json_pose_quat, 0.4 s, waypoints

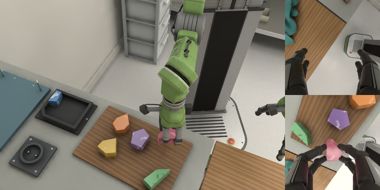R 475 -318 87, 5 -2 -100, -100 -1 -5, 26, tips 18 -21 146, 18 21 146, -18 24 147, -18 -23 146. L 513 -16 126, 1 -16 -99, -99 -10 1, 126, tips 18 74 147, 18 -74 147, -18 -74 147, -18 74 147. Base. Camera 919 -422 852, -62 3 -79, 6 100 0
{"right": {"position": [0.475, -0.318, 0.087], "rotation": [0.013, -0.710, 0.704, -0.025], "gripper": 0.026, "thumb": [0.018, -0.021, 0.146], "index": [0.018, 0.021, 0.146], "middle": [-0.018, 0.024, 0.147], "ring": [-0.018, -0.023, 0.146]}, "left": {"position": [0.513, -0.016, 0.126], "rotation": [0.057, 0.740, -0.668, 0.056], "gripper": 0.126, "thumb": [0.018, 0.074, 0.147], "index": [0.018, -0.074, 0.147], "middle": [-0.018, -0.074, 0.147], "ring": [-0.018, 0.074, 0.147]}, "base": [0.000, 0.000, 0.000]}

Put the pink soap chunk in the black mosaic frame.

{"right": {"position": [0.466, -0.366, 0.116], "rotation": [0.091, -0.509, 0.846, -0.126], "gripper": 0.012, "thumb": [0.018, -0.009, 0.142], "index": [0.018, 0.004, 0.140], "middle": [-0.018, 0.004, 0.140], "ring": [-0.018, -0.004, 0.140]}, "left": {"position": [0.513, -0.016, 0.127]}}
